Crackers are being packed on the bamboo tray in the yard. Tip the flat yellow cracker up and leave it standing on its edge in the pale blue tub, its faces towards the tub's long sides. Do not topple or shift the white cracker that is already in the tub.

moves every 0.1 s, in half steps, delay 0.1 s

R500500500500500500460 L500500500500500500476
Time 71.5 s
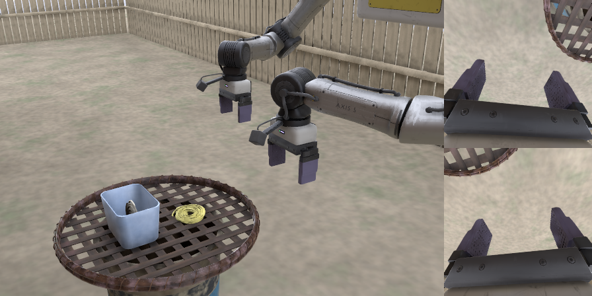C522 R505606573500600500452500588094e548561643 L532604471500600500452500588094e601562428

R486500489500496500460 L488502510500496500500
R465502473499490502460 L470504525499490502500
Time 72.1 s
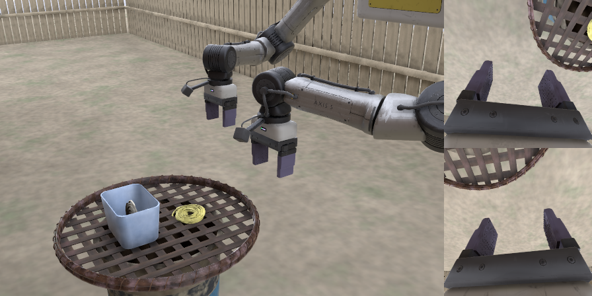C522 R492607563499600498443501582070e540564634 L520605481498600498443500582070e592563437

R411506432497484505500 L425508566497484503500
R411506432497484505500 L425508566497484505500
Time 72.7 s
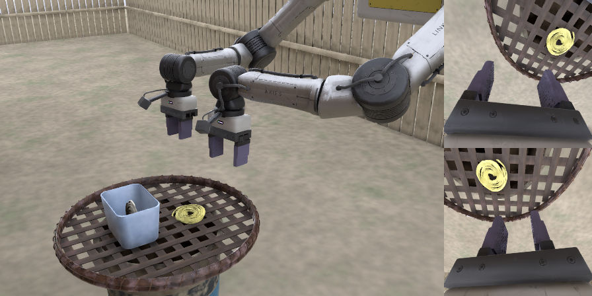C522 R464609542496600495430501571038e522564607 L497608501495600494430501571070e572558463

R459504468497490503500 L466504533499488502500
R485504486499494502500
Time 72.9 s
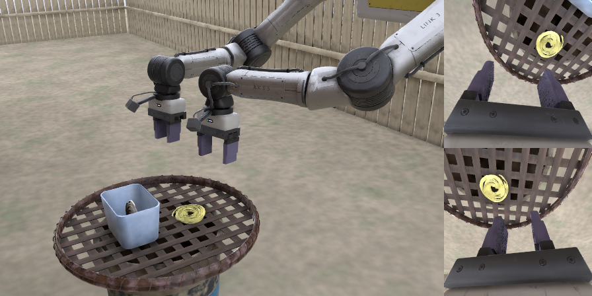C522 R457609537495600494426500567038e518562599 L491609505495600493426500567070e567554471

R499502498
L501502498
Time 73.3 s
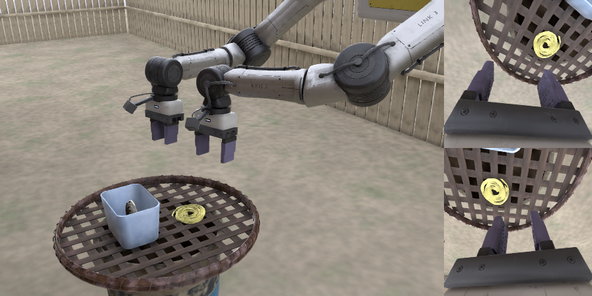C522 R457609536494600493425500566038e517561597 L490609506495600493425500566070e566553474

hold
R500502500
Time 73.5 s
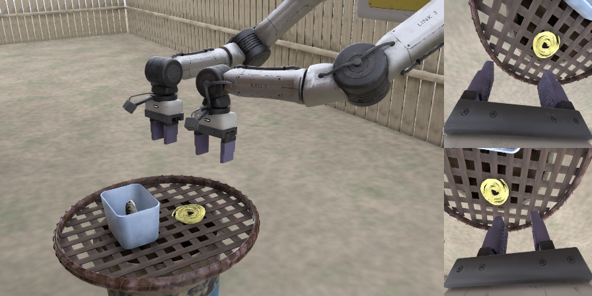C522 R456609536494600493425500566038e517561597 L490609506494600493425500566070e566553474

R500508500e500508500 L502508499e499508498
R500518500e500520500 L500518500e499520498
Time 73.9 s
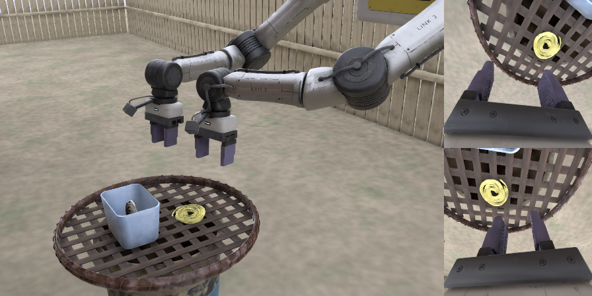C522 R456612536494600493425500566038e517563597 L490611506494600493425500566070e566555474

R500552500e501546498 L500552500e501546502
R502556499e503548497 L500558500e501548504
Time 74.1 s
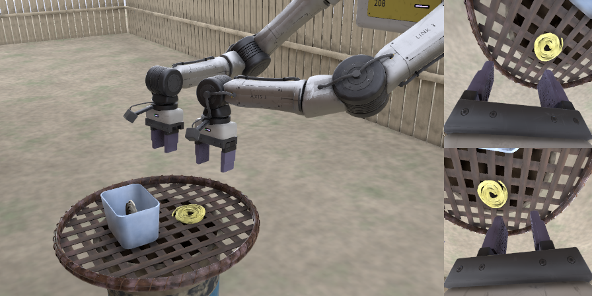C522 R456616536494600493425500566038e517567597 L490616506494600493425500566070e566559474

R502552499e502546499 L500552500e501546502
R500544500e500544500 L500544500e502546499
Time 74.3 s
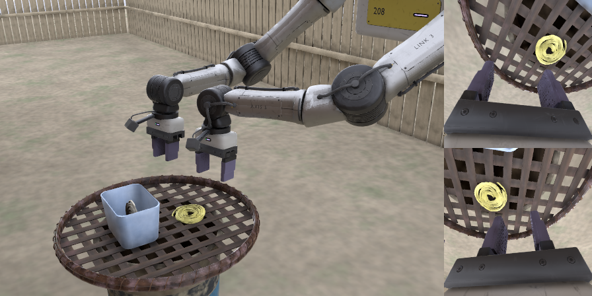C522 R456622536494600493425500566038e517572597 L490622506494600493425500566070e566563474

R498546501e500544500 L500544500e502546499
R498542501e500544500 L500542500e501544498
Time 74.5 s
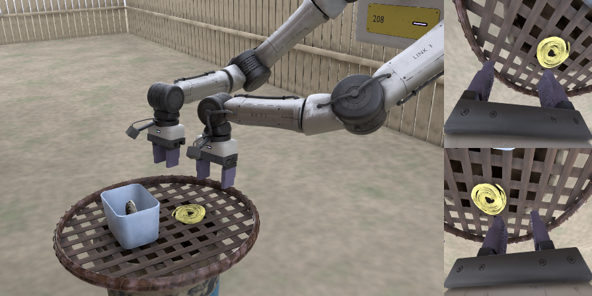C522 R456627536494600493425500566038e517577597 L490627506494600493425500566070e566568474

R500542500e500544500 L500542500e499544498
R502546499e500546500 L500546500e500544500
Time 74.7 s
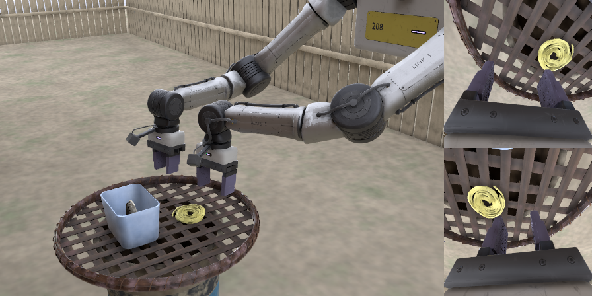C522 R456631536494600493425500566038e517581596 L490631506494600493425500566070e566573474

R500548500e500546500 L500548500e500546500
R500546500e500546500 L500546500e500546500
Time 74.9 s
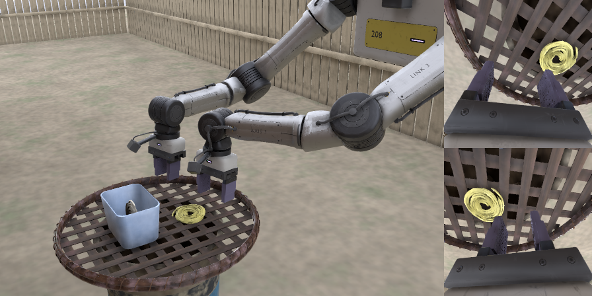C522 R456636536494600493425500566038e517586597 L490636506494600493425500566070e566578474

R500544500e500546500 L500544500e500546500
R500542500e500544500 L500544500e502546499
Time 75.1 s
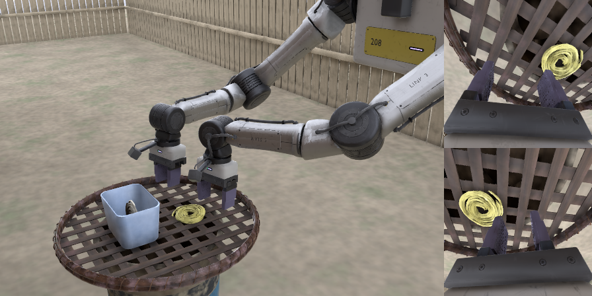C522 R456641536494600493425500566038e517591596 L490641506494600493425500566070e566582474

R500544500e500544500 L500544500e500544500
R500544500e500544500 L500544500e500544500
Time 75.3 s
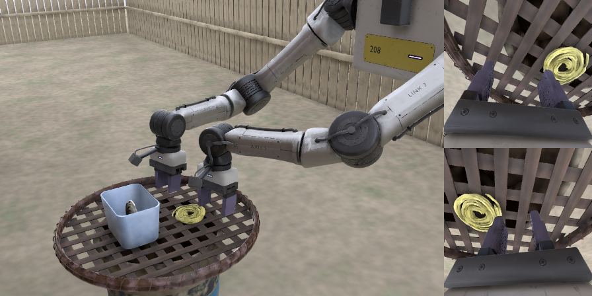C522 R456646536494600493425500566038e517596597 L490646506494600493425500566070e566587474

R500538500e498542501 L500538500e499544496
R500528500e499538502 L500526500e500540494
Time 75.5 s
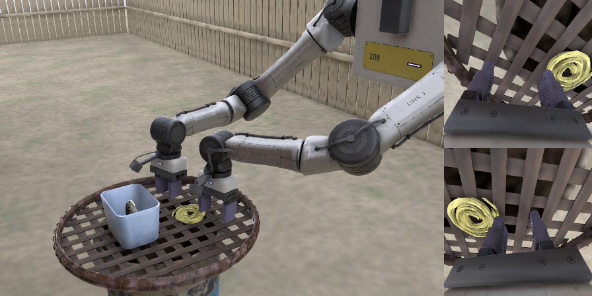C522 R456650536494600493425500566038e517600596 L490650506494600493425500566070e566592474

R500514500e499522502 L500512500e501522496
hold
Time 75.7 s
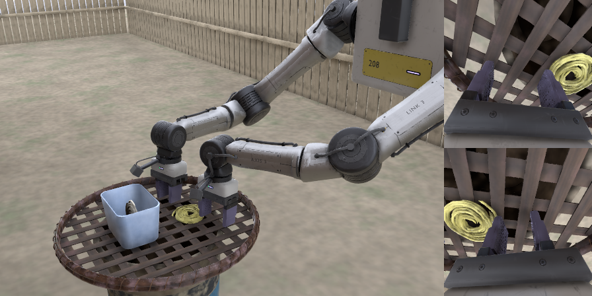C522 R456653536494600493425500566038e517604597 L490653506494600493425500566070e566596474

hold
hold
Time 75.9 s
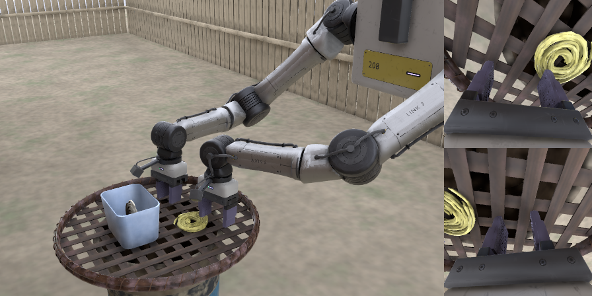C522 R456653536494600493425500566038e517605597 L490652506494600493425500566070e566597473

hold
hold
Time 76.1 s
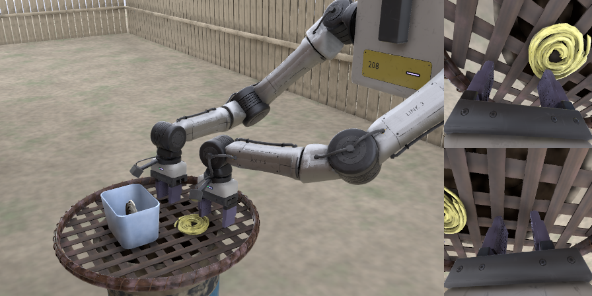C522 R456653536494600493425500566038e517605597 L490653506494600493425500566070e566597474

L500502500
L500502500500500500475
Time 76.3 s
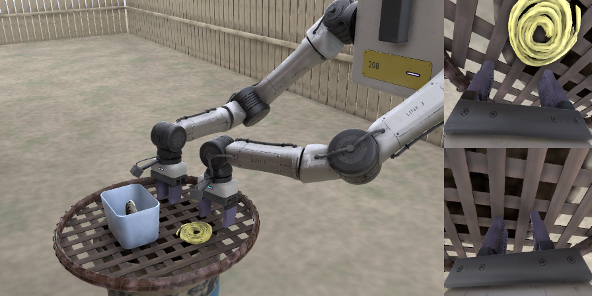C522 R456653536494600493425500566038e517605597 L490653506494600493425500566070e566597474

R505500494499508498500 L497500490501508502500
R512500484501522498500 L492500473499522502500
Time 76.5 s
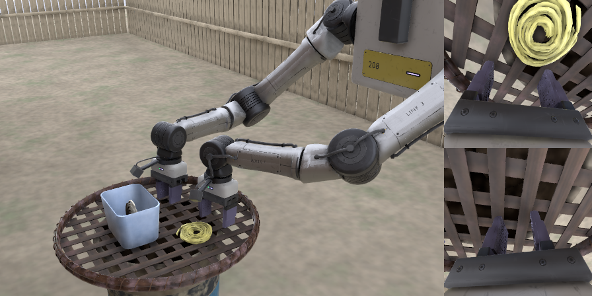C522 R456653536494600493425500567038e517605597 L490653506494600493425500567070e566597474

R523502472503532497500 L488500453497532503500
R530502460503534495500 L484500440497534505500
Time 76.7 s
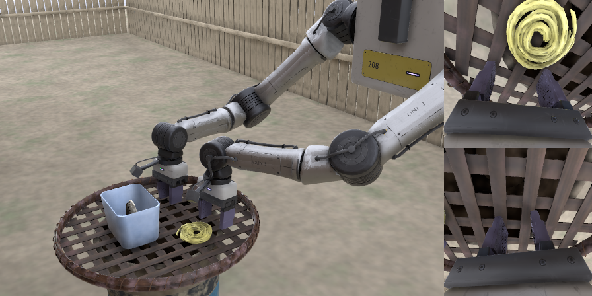C522 R458653535494600495432500573038e518606596 L489653503492600493432500574062e566597472

R535502456503534495500 L482500432497532505500
R535502456503532495500 L482500432497532505500
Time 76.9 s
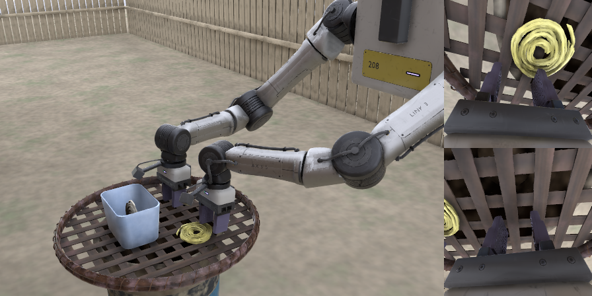C522 R461653530496600496442501581038e519607593 L488653496490599494442499581045e566596468

R534502461503532495500 L481502435497534505500
R534502461503534495500 L483502436497534505500
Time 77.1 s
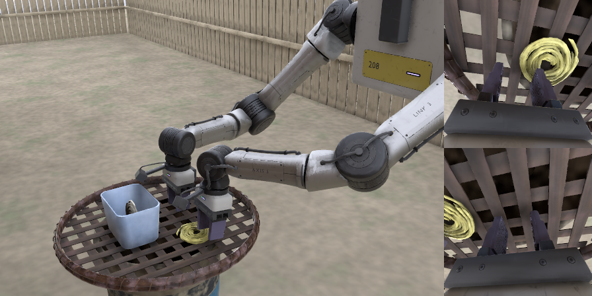C522 R465653526497600498452501588038e520609589 L486653489488599494452499588045e567595464

R533502463503534495500 L485500442497534503500
R526502467503534497500 L488500451499534502500
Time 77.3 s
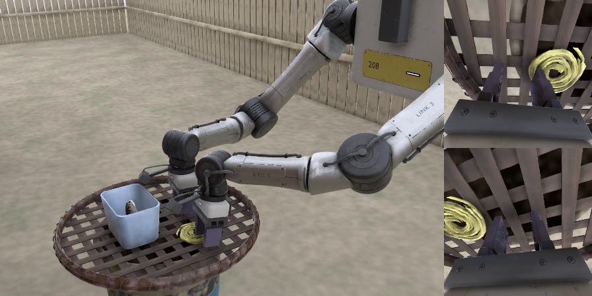C522 R469653522499600499463501593038e522611585 L484653483485599494463500593045e567594460

R515500481501524498500 L490500467499524504500
R506500492
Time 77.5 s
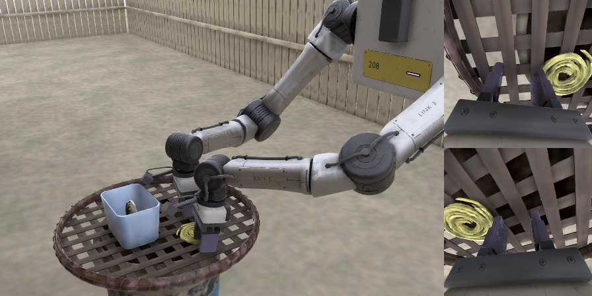C522 R471654519500600500474500597038e523612582 L483653478484599496474500597045e567593457

R502500501500502500500
L499500504500500500500
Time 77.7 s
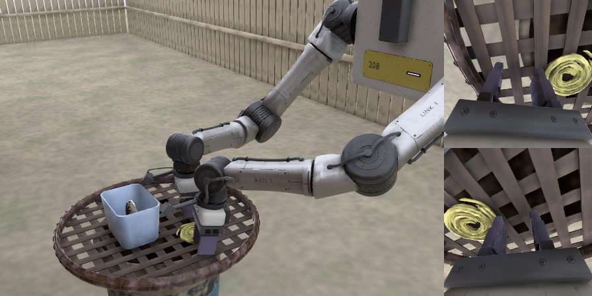C522 R472653518500600500476500597038e524612581 L483653477483598496476500597045e568593455

hold
hold
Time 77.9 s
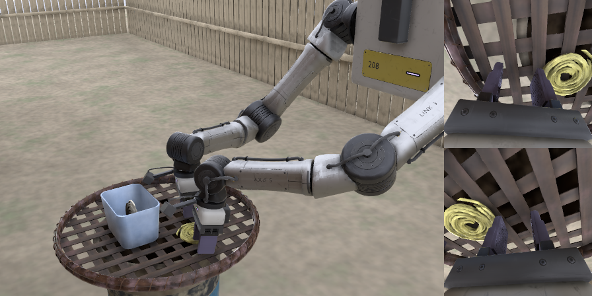C522 R472653519500600500477500597038e524612581 L483653478483598496477500597045e568593456

hold
R499500498
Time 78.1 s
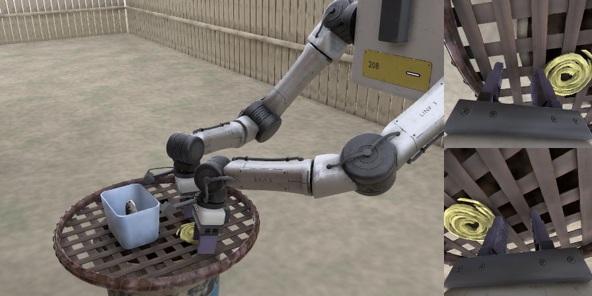C522 R472653518500600500476500597038e524612581 L483653477483598496477500597045e568593456

hold
L500500500
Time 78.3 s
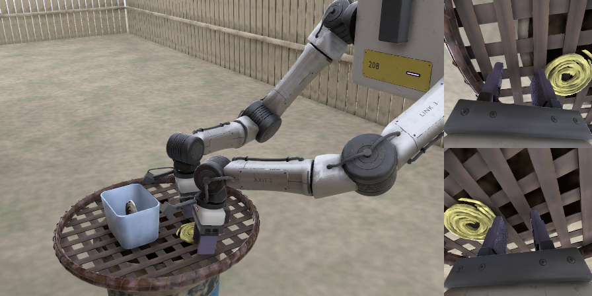C522 R472653518500600500476500597038e524612581 L483653477483598496476500597045e568593456

hold
R499500498
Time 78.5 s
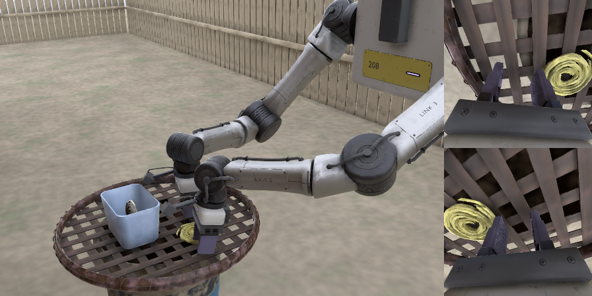C522 R472653518500600500476500597038e524612581 L483653477483598496476500597045e568593455

hold
R500504500 L500504500
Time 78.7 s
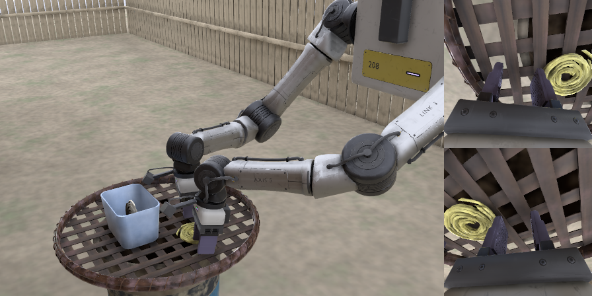C522 R472653518500600500476500597038e524612581 L483653477483598496476500597045e568593455

R504514501499504498500 L498514501499504498500
R506522500499506498500 L499522502499506498500
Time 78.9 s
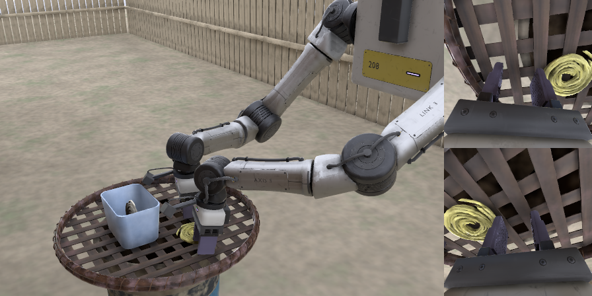C522 R472654518500600500477500597038e524612581 L482653477483598496477500597045e568593455

R505520496 L499518502
R504512493 L499512502
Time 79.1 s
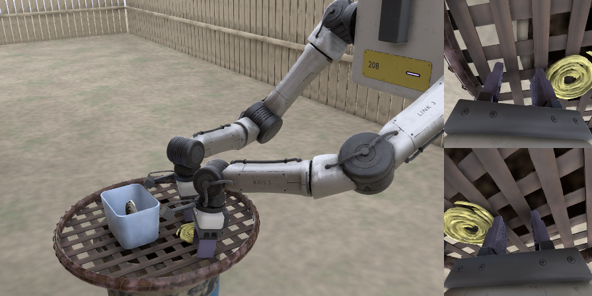C522 R472656518501600500479501598038e525613580 L482656477484599496479500598045e567593457

R504506484
R503502480
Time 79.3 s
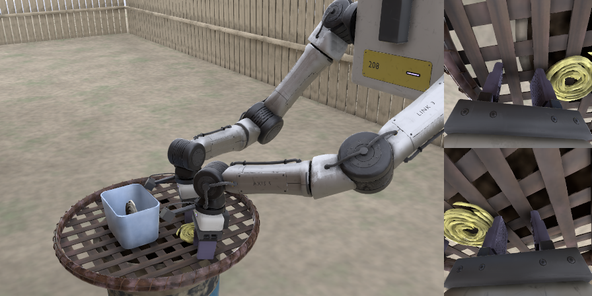C522 R473658517501600500479501598038e525613580 L482657477483599496479500598045e567593458

R503500480
R502498487498500501500
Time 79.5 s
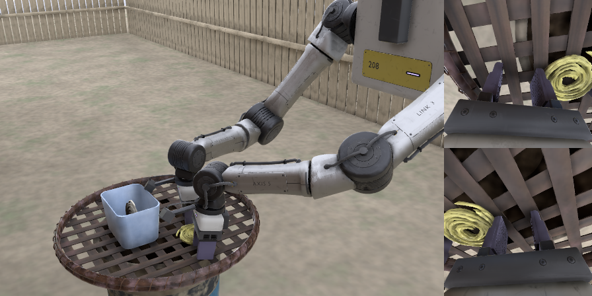C522 R473658515501600500479500598038e525613578 L482657477483599496479500598045e567593458

R502494493489500499500
R501490498480500495500
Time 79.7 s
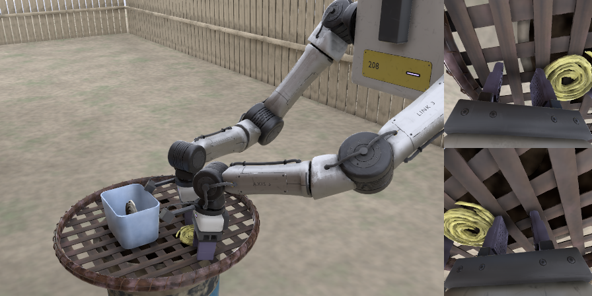C522 R473657514501600499479501598038e525613577 L482657477483599496479501598045e567593458

R501484498469500494500
R501480496464500492500
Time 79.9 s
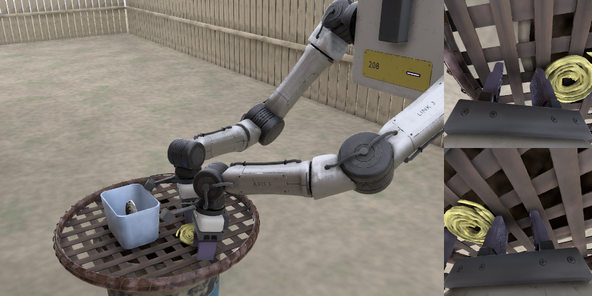C522 R473656514502600491479509597038e526614579 L482657477483599496479500598045e567593458

R501474489460500493500
R504472484460500493500
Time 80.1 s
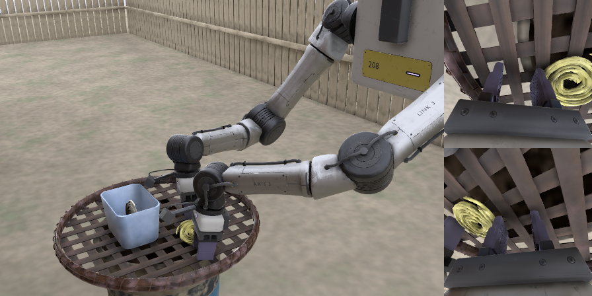C522 R473654514505597478480523595038e527615582 L482657477483599496479500598045e567593458

R505470480460500493500
R506472477460500493500
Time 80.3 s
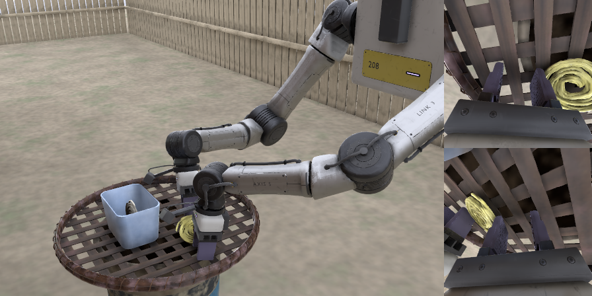C522 R474651512508593465481536591038e529616584 L482657477483599496479501598045e567593458

R507476473460500491500
R506480469460500491500 L500498506
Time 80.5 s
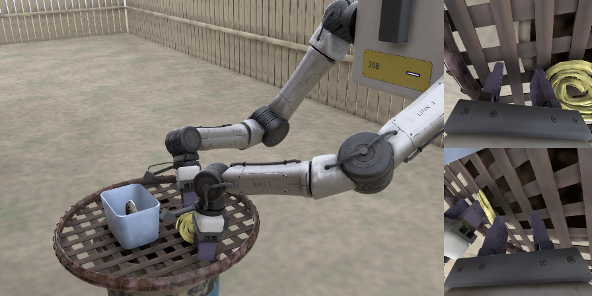C522 R474648510510587452482549585038e531618585 L482657476484599496478501598045e567593458

R506480465460500493500
R508482462462502492500 L499496504
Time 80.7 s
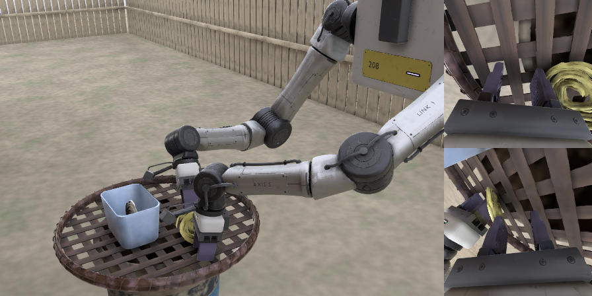C522 R475646507513579440483561577038e532619584 L482657476484599495478501598045e567593458

R508486464462502492500
R507488469462500492500 L499496502
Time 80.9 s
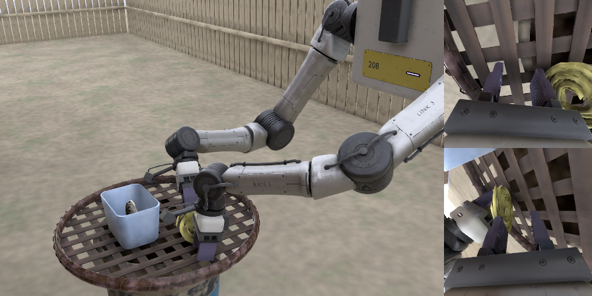C522 R475644504515570430486571569038e534620583 L482657477484599495478501598045e567593458

R505492476462500492500
R503492482465502494500
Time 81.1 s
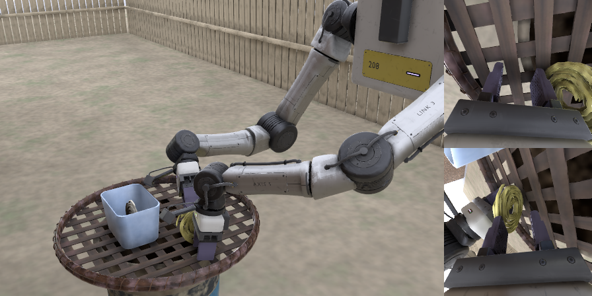C522 R476642500517559421488580558038e536621581 L482657477483599496479501598045e567593458

R502486493476500497500 L500500500
R500482500489500497500
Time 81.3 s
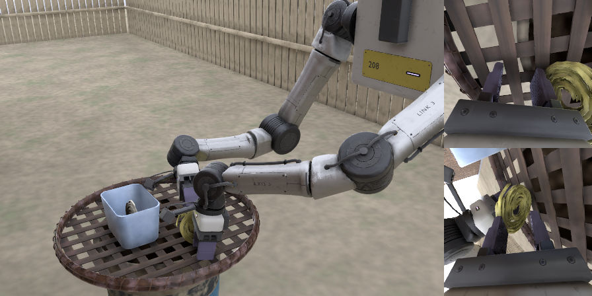C522 R476642499518549415490587548038e538622579 L482657477483599496479500598045e567593458

hold
R498494501
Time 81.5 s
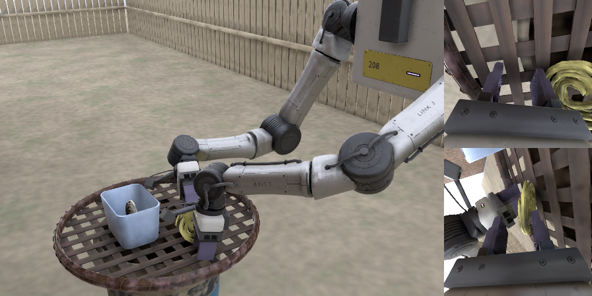C522 R477640499519547414491588546038e539622579 L482657477483599496479500598045e567593458

hold
hold
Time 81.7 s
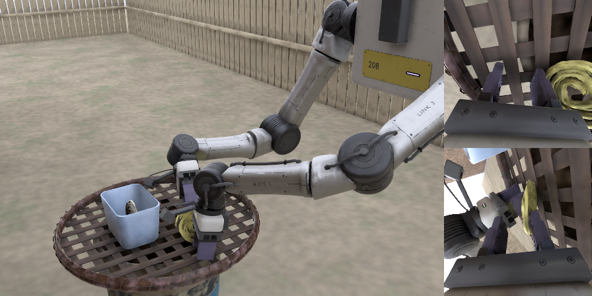C522 R476639499519547414491588546038e539622579 L482657477483599496479500598045e567594458

hold
hold
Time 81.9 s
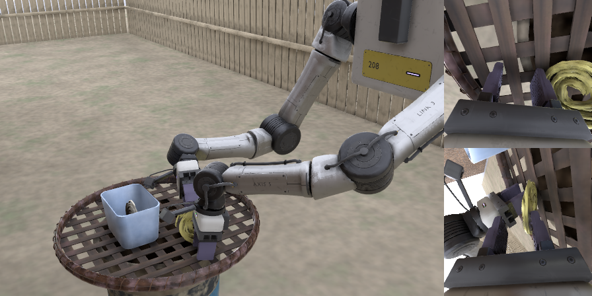C522 R477639499519547414491588546038e539622579 L482657477483599496479500598045e567594458

R499500502 L501500502
hold
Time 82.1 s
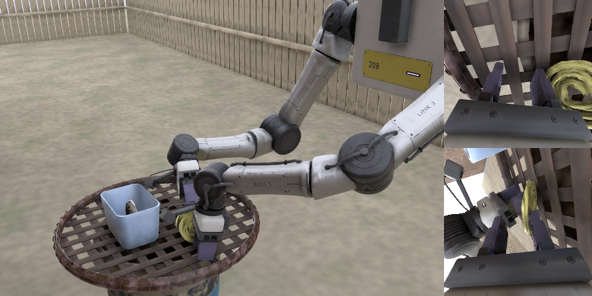C522 R477639499519547414491588546038e539622579 L482657477483599496479500598045e567594458

hold
hold
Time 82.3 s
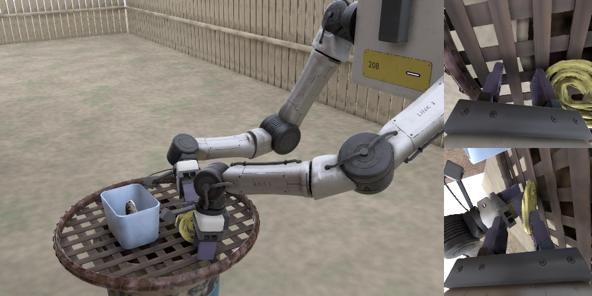C522 R476639499519547414491588546038e539622579 L482657477483599496479500598045e567594458

R501504496511500503500
R500508494524500505500
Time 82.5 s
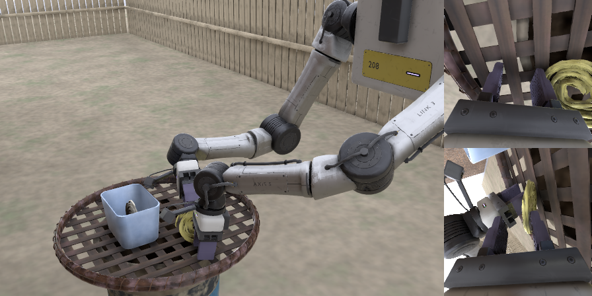C522 R476640499519547414491588547038e539622579 L482657477483599496479500598045e567594458

R500506492531500507500
R498506494531500507490
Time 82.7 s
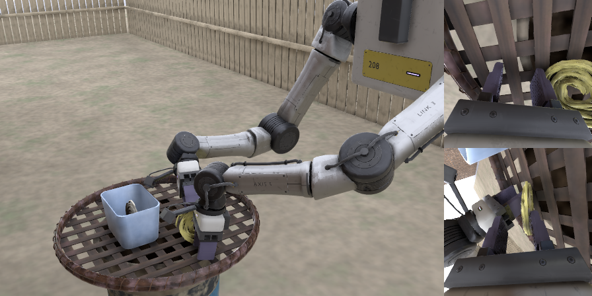C522 R476640499517557419489582555038e538622580 L482657477483599496479500598045e567594458

R500508494531500506500
R500508494531500506480
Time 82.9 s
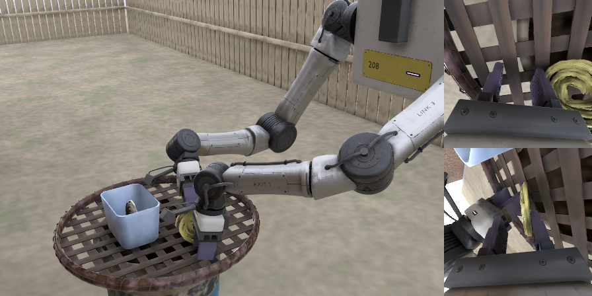C522 R476641498516566426487575564038e536621579 L482657477483599496479500598045e567594458

R500508494531500506500
R498506494529500506500
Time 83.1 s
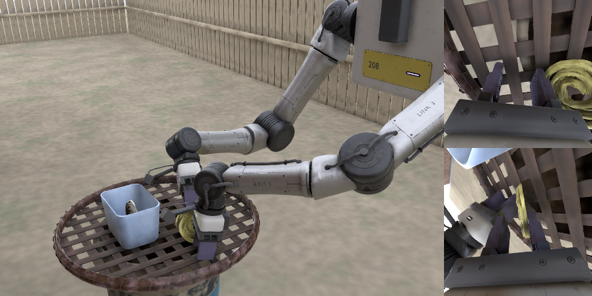C522 R477642497514574434485567572027e534619579 L482657477483599496479500598045e567594458

R499504496518500503500
R499500498507500502500
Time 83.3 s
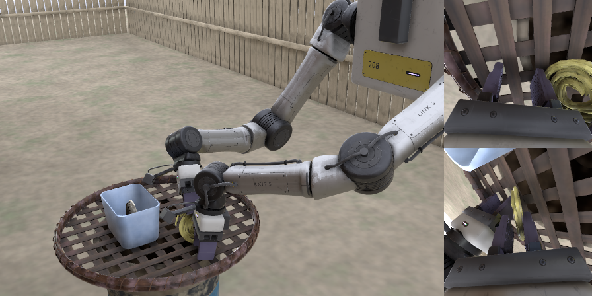C522 R476643497512580442484560579018e532618577 L482657477483599496479500598045e567594458

hold
R502500501500500500490
